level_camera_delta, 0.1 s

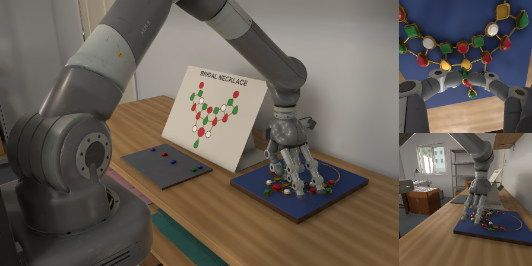R 220 479 883, 2 100 -7, 38 -7 -92, 6, tips 0 -17 158, 30 114 165, 0 13 160, -30 114 165. Camera 1324, -1 36 93, 100 3 0

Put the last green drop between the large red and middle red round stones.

R508500498500502499494t500501499i500500500m500497499r500500500
